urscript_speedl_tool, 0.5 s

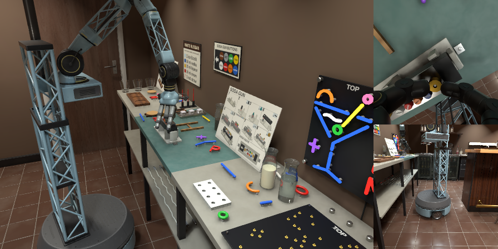R -91 545 1401, 0 100 0, -26 0 -97, 15, tips 0 -21 158, 30 122 159, 0 18 160, -30 125 157. Base. Camera 1554, 0 37 93, 100 0 0

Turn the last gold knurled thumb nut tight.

speedl(in_tool([0.000, 0.000, 0.000, 0.00, 0.00, 0.00]), a=5)
rq_move(255)
set_thumb([0.000, 0.027, -0.018])
set_index([0.000, -0.023, 0.018])
set_middle([0.000, -0.042, -0.030])
set_ring([0.000, -0.016, 0.014])
set_base([0.000, 0.000, 0.000])
